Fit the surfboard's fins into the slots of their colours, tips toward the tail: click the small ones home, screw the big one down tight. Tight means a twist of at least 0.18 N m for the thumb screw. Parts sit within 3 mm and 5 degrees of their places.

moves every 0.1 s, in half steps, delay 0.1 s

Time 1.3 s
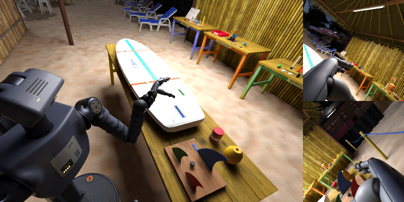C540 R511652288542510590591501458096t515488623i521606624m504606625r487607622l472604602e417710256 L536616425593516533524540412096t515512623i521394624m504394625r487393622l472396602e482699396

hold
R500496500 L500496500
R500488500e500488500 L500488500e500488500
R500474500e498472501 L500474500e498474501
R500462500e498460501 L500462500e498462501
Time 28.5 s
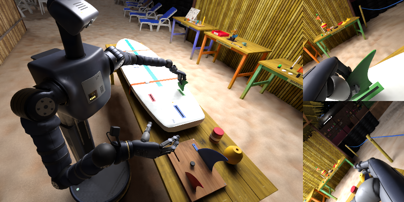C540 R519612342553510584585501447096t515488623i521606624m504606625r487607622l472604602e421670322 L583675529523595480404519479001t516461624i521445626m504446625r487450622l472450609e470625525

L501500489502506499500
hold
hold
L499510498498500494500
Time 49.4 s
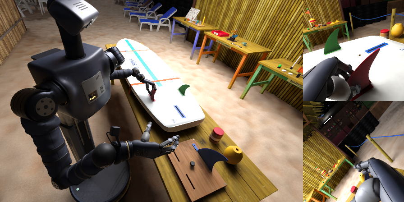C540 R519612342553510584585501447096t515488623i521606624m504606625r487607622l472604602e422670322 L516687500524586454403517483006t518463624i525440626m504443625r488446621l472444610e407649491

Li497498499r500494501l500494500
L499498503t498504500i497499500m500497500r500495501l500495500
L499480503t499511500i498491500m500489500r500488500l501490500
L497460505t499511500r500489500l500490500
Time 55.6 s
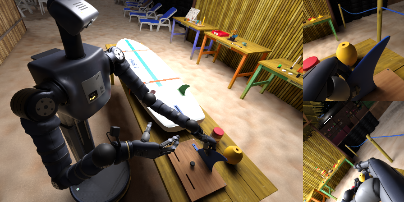C540 R519612342553510584585501447096t515488623i521606624m504606625r487607622l472604602e421670322 L603696372516590459403508478003t515463624i521444625m504446625r487449622l473447609e508653437

Lt501486495l500501500
Lr501504498
hold
hold
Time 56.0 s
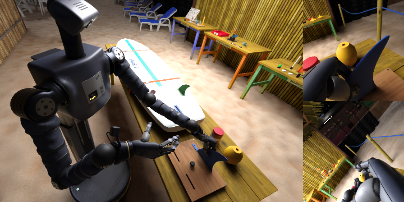C540 R519612342553510584585501447096t515488623i521606624m504606625r487607622l472604602e421670322 L603696372516590459403508478002t515462624i521444625m504446625r487449622l473448609e508653437

L500488500
L500474500
L500454500
L498440507
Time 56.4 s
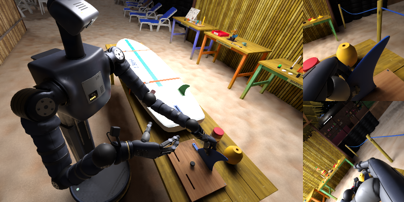C540 R519612342553510584585501447096t515488623i521606624m504606625r487607622l472604602e421670322 L603693372516590459403508478002t515463624i521444625m504446625r488449622l473449609e508652438

L489430526e509498541
L478430551502500499500e503506564
L468440573503500497500r500501499e491514578
L462450587505502496500
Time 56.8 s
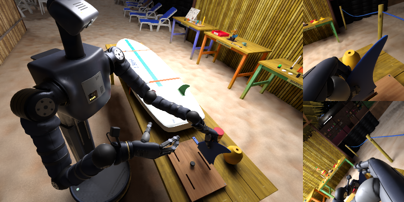C540 R519612342553510584585501447096t515488623i521606624m504606625r487607622l472604602e421670322 L601680377517590460403508478002t516462624i521444626m504446625r488450621l473449609e509653445

L459458597507502496500
L458464599508502493500
L456470600508502493500
L456472602506500494500
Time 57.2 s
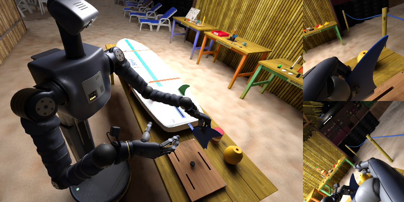C540 R519612342553510584585501447096t515488623i521606624m504606625r487607622l472604602e421670322 L593671397520591464403513479002t516462624i521444626m504446625r487449621l473449609e504656464

L456472602507500496500
L456472602507502496500
L458472601506502494500e456474602
L456474602508500493500
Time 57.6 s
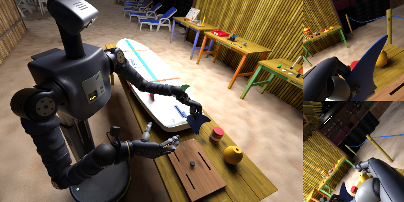C540 R519612342553510584585501447096t515488623i521606624m504606625r487607622l472604602e421670322 L584665418524592468404519481002t516462624i521444626m504446625r487450621l473449609e496655484

L456474602508500493500
L456476600507502496500
L459482597507502496500
L462488592507502496500
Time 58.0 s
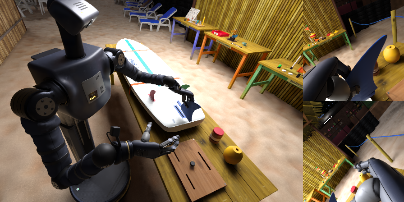C540 R519612342553510584585501447096t515488623i521606624m504606625r487607622l472604602e421670322 L575659440528592473405524483002t516462624i521444626m504446625r487450621l473449609e484647505

L466500578507500496500
L473510561505500496500
L483520539
L492522521
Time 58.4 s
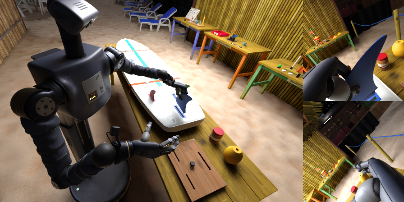C540 R519612342553510584585501447096t515488623i521606624m504606625r487607622l472604602e421670322 L567659457531592477405528484002t516462624i521444626m504446625r487450621l473449609e469641516

L498516507
hold
L500498500
hold
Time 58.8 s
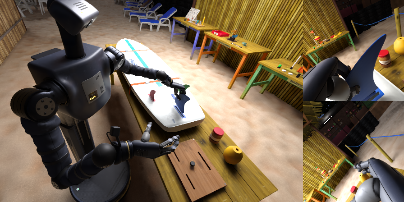C540 R519612342553510584585501447096t515488623i521606624m504606625r487607622l472604602e421670322 L567663460531592477405528485002t516462624i521444626m504446625r487450621l473449609e465641517

L498500501501500497500
L497512499504500492500
L495522497507500489500
L497524499
